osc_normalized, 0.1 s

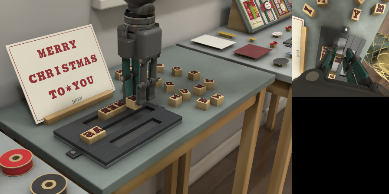R 575 198 834, 0 -1 -100, -91 -41 1, 27. Camera -105 499 1195, 81 -38 -45, -41 -91 2

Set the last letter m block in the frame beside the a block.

[-0.052, 0.116, -0.005, 0.000, 0.000, 0.000, 1.00]
